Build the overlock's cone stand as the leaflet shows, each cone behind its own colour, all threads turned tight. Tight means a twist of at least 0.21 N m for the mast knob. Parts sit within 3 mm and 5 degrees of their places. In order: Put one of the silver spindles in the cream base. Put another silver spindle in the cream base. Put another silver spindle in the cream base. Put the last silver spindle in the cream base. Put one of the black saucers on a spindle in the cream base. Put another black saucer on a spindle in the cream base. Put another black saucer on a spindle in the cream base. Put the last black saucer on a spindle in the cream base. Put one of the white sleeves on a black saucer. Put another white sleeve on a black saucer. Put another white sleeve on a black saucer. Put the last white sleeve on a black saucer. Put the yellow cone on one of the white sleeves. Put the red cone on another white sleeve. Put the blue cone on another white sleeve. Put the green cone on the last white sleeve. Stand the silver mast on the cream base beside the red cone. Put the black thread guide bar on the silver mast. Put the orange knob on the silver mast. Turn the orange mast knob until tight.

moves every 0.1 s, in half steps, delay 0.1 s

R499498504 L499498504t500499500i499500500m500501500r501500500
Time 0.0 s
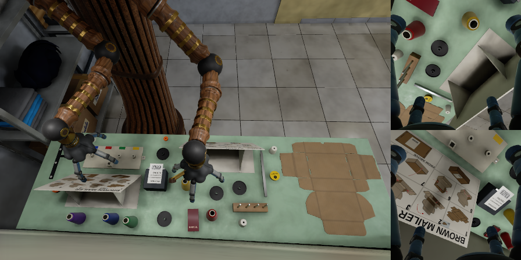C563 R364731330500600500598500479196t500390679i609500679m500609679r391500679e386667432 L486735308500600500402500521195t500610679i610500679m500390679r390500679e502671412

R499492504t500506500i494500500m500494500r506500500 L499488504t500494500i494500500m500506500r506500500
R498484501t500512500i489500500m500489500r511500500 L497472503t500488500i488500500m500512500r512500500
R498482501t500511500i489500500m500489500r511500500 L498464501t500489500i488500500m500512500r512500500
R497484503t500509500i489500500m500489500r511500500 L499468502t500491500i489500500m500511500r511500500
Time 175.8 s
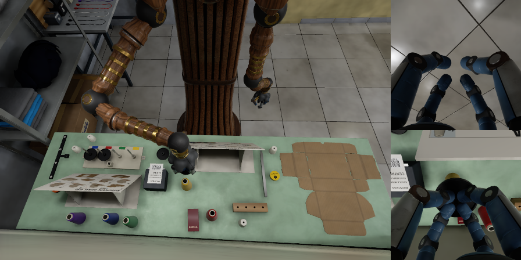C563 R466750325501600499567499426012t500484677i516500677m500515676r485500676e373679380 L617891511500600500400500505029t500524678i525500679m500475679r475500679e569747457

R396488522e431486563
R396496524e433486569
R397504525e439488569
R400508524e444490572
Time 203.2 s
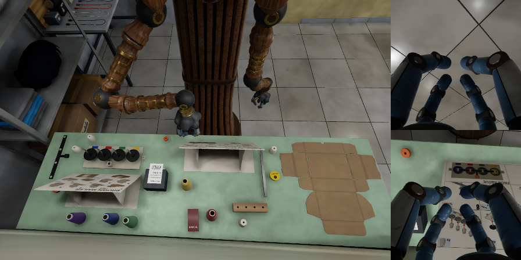C563 R478751375499600501571501430028t500476679i524500679m500524678r476500679e379703393 L617891510500600500400500505029t500524678i525500679m500475679r475500679e568747457

R607502505
R606502503498498499500
R604502502e595492443
R602502501499498497500e585452421
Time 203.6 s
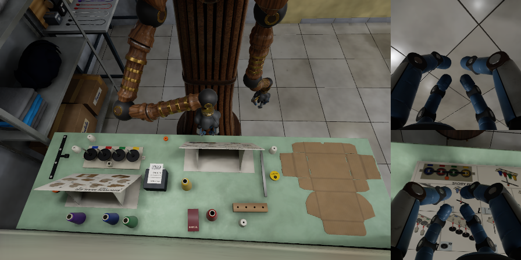C563 R505752376499600501572501431028t500476679i524500679m500524678r476500679e408708377 L617891510500600500400500506029t500524678i525500679m500475679r475500679e568747457

R602500497499496497500e584424408
R603500495e592428420
R605500494e597460453
R605500494500498496500e597484477
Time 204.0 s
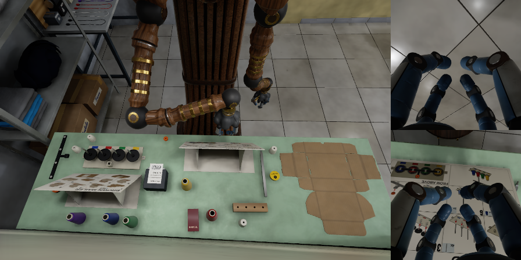C563 R525753376498600500573502432028t500476679i524500679m500524678r476500679e424696363 L617891510500600500400500505029t500524678i525500679m500475679r475500679e568747457

R604500491e596488485
R603500489497498497500e596486490
R603500484497498497500e596484496
R603500484e596482501
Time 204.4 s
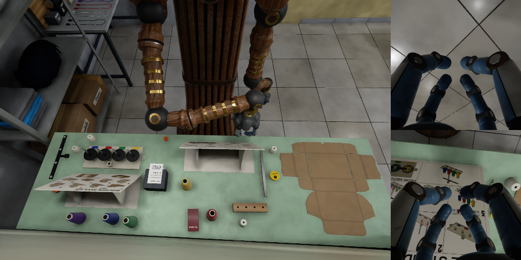C563 R552753374498600501575502433028t500476679i524500679m500524678r476500679e454691359 L617891510500600500400500505029t500524678i525500679m500475679r475500679e568747457

R604504482499498497500e594478504
R602508482e594478509
R598518480497498497500e589482515
R595532478e586486523
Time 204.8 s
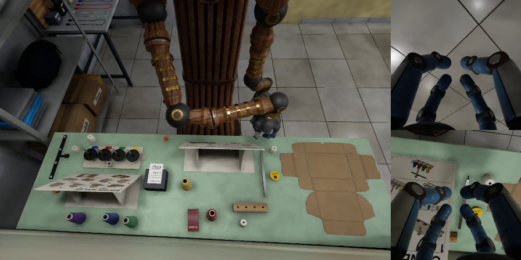C563 R573755371498600501575502434028t500476679i524500679m500524678r476500679e471688360 L617891510500600500400500505029t500524678i525500679m500475679r475500679e568747457

R586542479498498495500e580500533
R574548480e571508538
R553542484497498497500
R534526487
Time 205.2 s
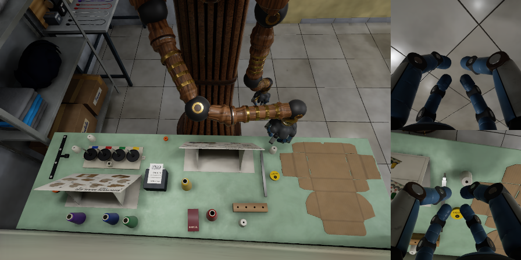C563 R594765367498600502576502435028t500476679i524500679m500524678r476500679e493687369 L617891510500600500400500505029t500524678i525500679m500475679r475500679e568747457

R515512491
R502502495
hold
hold
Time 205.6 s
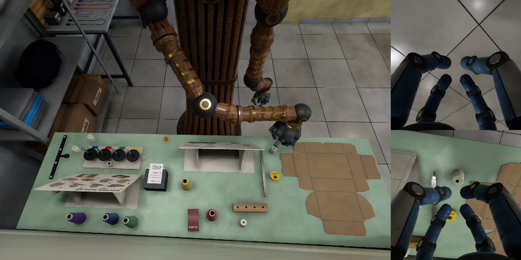C563 R598768365499600501576501435028t500476679i524500679m500524678r476500679e495687371 L617891510500600500400500505029t500524678i525500679m500475679r475500679e568747457

hold
hold
R497498501
R496498500
hold
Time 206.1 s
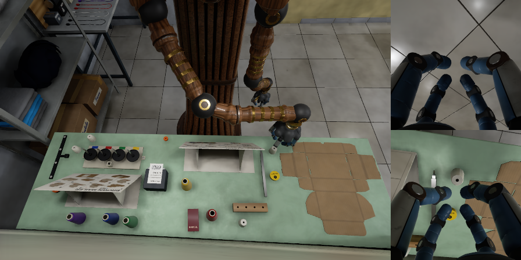C563 R598768365500600500576501435028t500476679i524500679m500524678r476500679e494687370 L617891510500600500400500505029t500524678i525500679m500475679r475500679e568747457

hold
hold
R499522502t500495500i505500499m500505500r495500500
R499548502t500489500i511500499m500511500r489500500
R501570503t500489500i511500500m500511500r489500500
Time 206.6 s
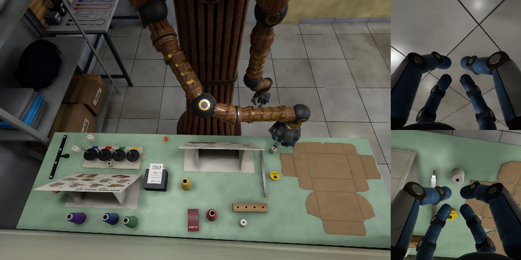C563 R598770365500600500576501435030t500475679i525500679m500525678r475500679e494688371 L617891510500600500400500505029t500524678i525500679m500475679r475500679e568747457

R504580502
R502574501e519518526
R500560500
R499552502
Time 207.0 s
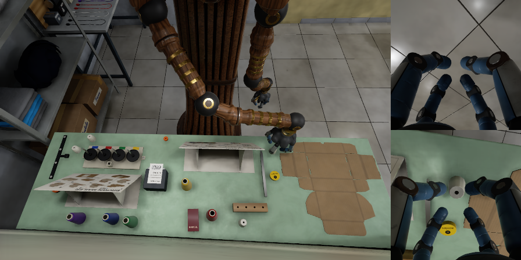C563 R599788364499600501576501435051t500464679i535500679m500535678r465500679e499693378 L617891510500600500400500505029t500524678i525500679m500475679r475500679e568747457

R498550504
R497542501
R497532501
R497518501
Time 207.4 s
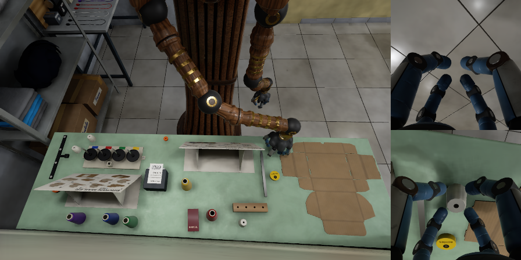C563 R599799365499600501576501435052t500464679i535500679m500535678r464500679e502697382 L617891510500600500400500505029t500524678i525500679m500475679r475500679e568747457

hold
hold
hold
Rt500502500i497500500m500498500r503500500
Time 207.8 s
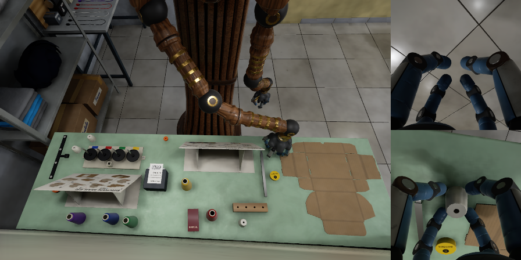C563 R598801364500600500576501435052t500464679i535500679m500535678r464500679e501697383 L617891510500600500400500505029t500524678i525500679m500475679r475500679e568747457

Rt500508500i492500500m500492500r509500500
Rt500512500i489500500m500489500r512500500
Rt500503499i495500498m500496499r505500498
R499498502t500510495i483500492m500484493r516500492
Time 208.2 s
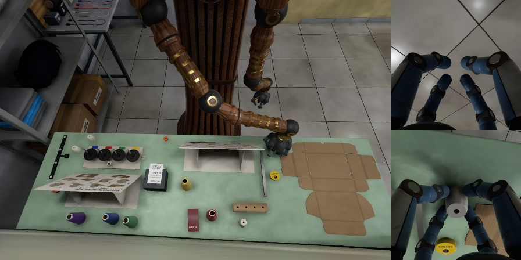C563 R598801365500600500576501435036t500473679i528500679m500528679r472500679e501697383 L617891510500600500400500505029t500524678i525500679m500475679r475500679e568747457

Rt500518490i472500484m500473485r527500484
R499494502t500523487i465501479m500466480r534500479
R499474502m501468481r533501480
R497448501i467500480e486482476
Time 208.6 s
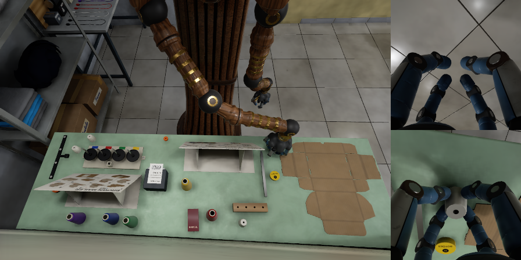C563 R599799365500600500576500435031t500475677i525500677m499526677r474499677e501696382 L617891510500600500400500505029t500524678i525500679m500475679r475500679e568747457

R495422502e480474465
R490404502e477472464
R481398505e467474461
R466400507e459478460
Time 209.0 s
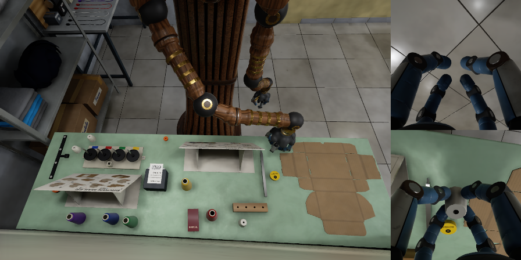C563 R597779365500600500576500435031t500475677i525500677m499526677r474499677e494691373 L617891510500600500400500505029t500524678i525500679m500475679r475500679e568746457

R450404509e448484460
R439412510e443486462
R427422512501502503500e436492467
R418432512e430496471
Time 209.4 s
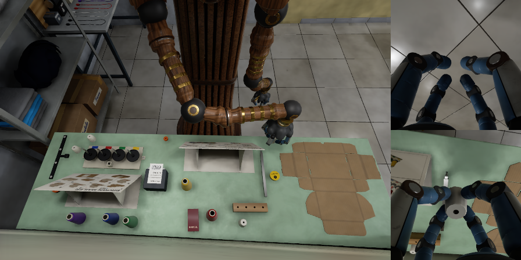C563 R586762367501600499576499435031t500475677i525500677m499526677r474499677e483689366 L617891510500600500400500505029t500524678i525500679m500475679r475500679e568747457

R408452514e421506476
R399470512e413514484
R394482512501502503500e408518490
R392488512e406518496
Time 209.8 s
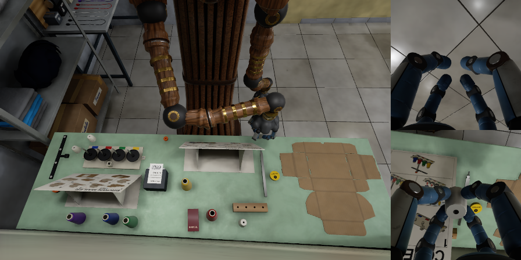C563 R563752369501600499575498434031t500475677i525500677m499526677r474499677e459692360 L617891510500600500400500505029t500524678i525500679m500475679r475500679e568747457

R391492509503502503500e406516500
R392492507e403492492
R392492507501502503500t500521488i467499480r533502480e401474487
R391492504e399482497
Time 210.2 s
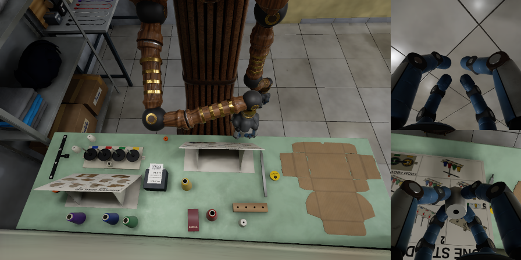C563 R539751371501600499575499434031t500475677i525500678m499526677r475499677e436691359 L617891511500600500400500505029t500524678i525500679m500475679r475500679e569746457

R391492504e397494510
R392492503503502503500e398498518
R393492501e398494523
R393492501502502501500e395490530
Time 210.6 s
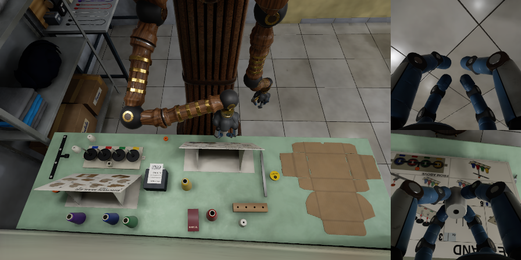C563 R518749371501600500574499433031t500475677i525500678m500526677r475499677e418691361 L617891510500600500400500505029t500524678i525500679m500475679r475500679e568747457

R392492498
R392492498501502503500
R392492498
R392492496e397472551
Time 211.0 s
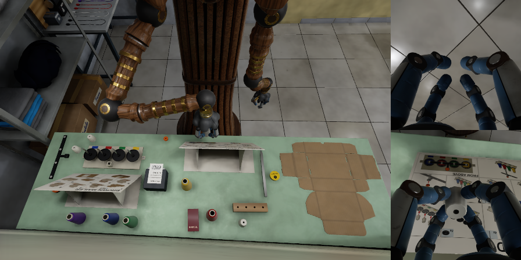C563 R492747370501600499573499432031t500475677i525500678m500526677r475499677e388688373 L617891510500600500400500505029t500524678i525500679m500475679r475500679e568747457

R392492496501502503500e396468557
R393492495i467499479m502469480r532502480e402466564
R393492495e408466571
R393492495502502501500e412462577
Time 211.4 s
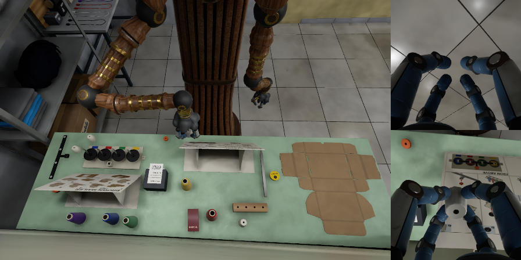C563 R471746369500600500573499431031t500475677i526500678m500526677r475500677e371683383 L617891510500600500400500505029t500524678i525500679m500475679r475500679e569746457

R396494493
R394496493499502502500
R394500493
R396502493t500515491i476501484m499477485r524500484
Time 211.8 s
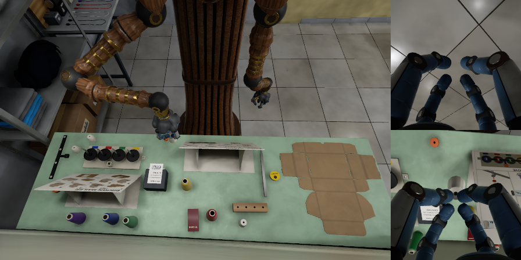C563 R444745367500600500572499430003t500487671i509498669m502510668r491500669e348673408 L616891510500600500400500505029t500524678i525500679m500475679r475500679e569746457

R397506492502502501500t500508495i485502491m498486492r514500491
R397508490t500487508i515502510m498515510r485500510
R397508492499502502500t500491506i509502507m499510507r491500507e464462578
R397508492499502502500t500502500i495502498m499496498r505500498
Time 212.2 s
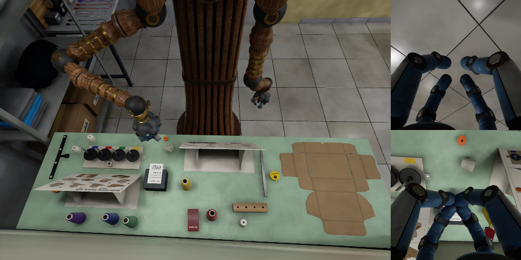C563 R421747364500600500571500430019t500479676i516500675m500517675r484500675e338665427 L616891510500600500400500505029t500524678i525500679m500475679r475500679e568747457

R415506493t500497501i504500502m500504502r496500502
R457500499t500504498i493500497m500493497r507500497
R491498500t500493504i512500506m500510506r488500506
hold
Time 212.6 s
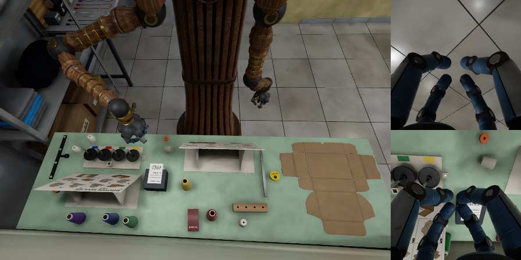C563 R409748363501600500571500429015t500481675i514500674m500515674r486500674e336662435 L616891511500600500400500505029t500524678i525500679m500475679r475500679e568747457

hold
hold
hold
hold
hold
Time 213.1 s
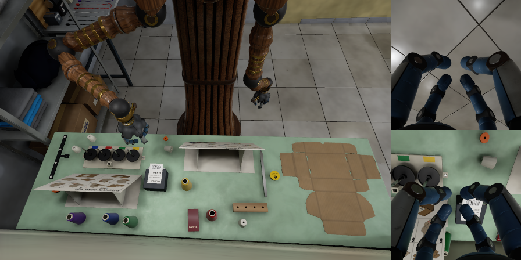C563 R409748363500600500571500429028t500476678i524500679m500523678r477500678e336662435 L616891510500600500400500505029t500524678i525500679m500475679r475500679e568747457

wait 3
Rt500496502i506500503m500505502r493500503
Rt500475507i532500509m500525507r468500509
Rt500453508i575500504m500556507r424500504
Rt500432502i597500488m500570502r403500488
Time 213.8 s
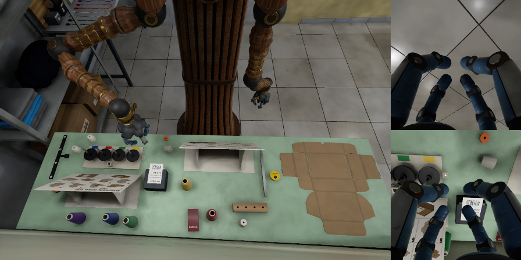C563 R409748363500600500571500429073t500453685i553500688m500546685r446499687e336662435 L616891510500600500400500505029t500524678i525500679m500475679r475500679e568747457

Rt500440495i582500479m500562495r419501479
Rt500460492i556500473m500539492r445501473
Rt500481494
Ri515500488r485500489
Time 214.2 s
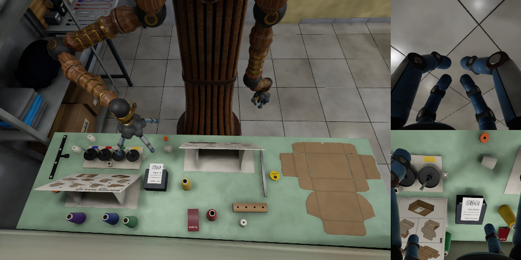C563 R409748363500600500571500429196t500392680i639500663m500607680r361500663e336662435 L616891510500600500400500505029t500524678i525500679m500475679r475500679e568747457

Rr493500494
Rt500506500m500499499
R503502503500506500500t500516500i501500499m500493500
R506506507500514500500t500513500m500489500
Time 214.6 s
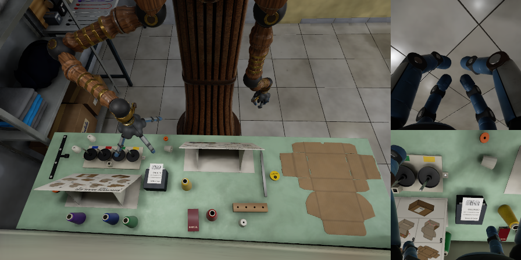C563 R409748363500600500570500429195t500393679i646500658m500608679r358500661e336662435 L616891510500600500400500505029t500524678i525500679m500475679r475500679e568747457

R508510508500524500500t500509500m500489500
R509514510500530500500t500505500m500489500
R509516510500532500500m500489500
R509516510500534500500t500504500m500489500
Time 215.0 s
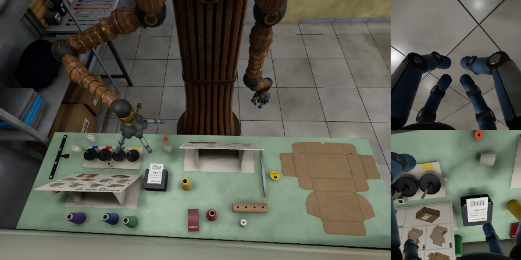C563 R410751365500600500555500417168t500407679i646500658m500594679r360500662e337666436 L616891510500600500400500505029t500524678i525500679m500475679r475500679e568747457

R509516510499534502500t500506500m500489500
R510516511499534502500t500507500m500489500
R510516511500534500500t500508500m500489500
R510518511500532500500t500507500m500489500
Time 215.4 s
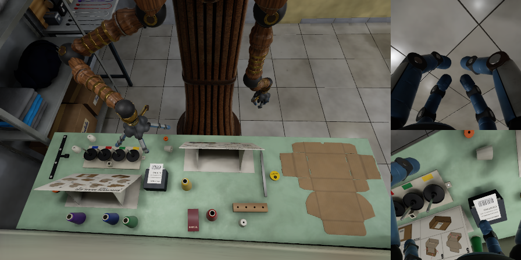C563 R412755367500600500531500405147t500414679i646500658m500581679r360500662e339674439 L616891510500600500400500505029t500524678i525500679m500475679r475500679e568747457

R508518512500532500500t500507500m500489500
R509516510500534500500t500507500m500489500
R510516511499534502500t500508500m500488500
R509516510499534502500t500508500m500488500e511528514
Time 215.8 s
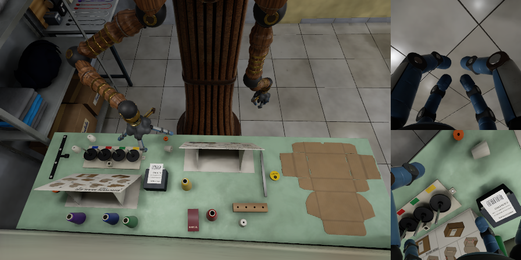C563 R414760369500600500501500400123t500424679i646500658m500566679r360500662e342684444 L616891510500600500400500505029t500524678i525500679m500475679r475500679e568747457

R509516510500532500500t500508500m500488500
R508514508500528500500t500511500m500487500
R508510508500520500500t500512500m500487500
R504506506499514502500t500512500m500487500
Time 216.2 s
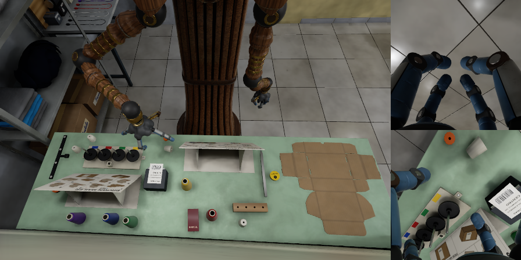C563 R415763371500600500480500402095t500436679i646500658m500551679r360500662e345689447 L616891510500600500400500505029t500524678i525500679m500475679r475500679e568747457

Rt500513499m500487499
R504500502500502500500t500513499m500487499
Rt500513500m500494500
Rt500512500m500495500
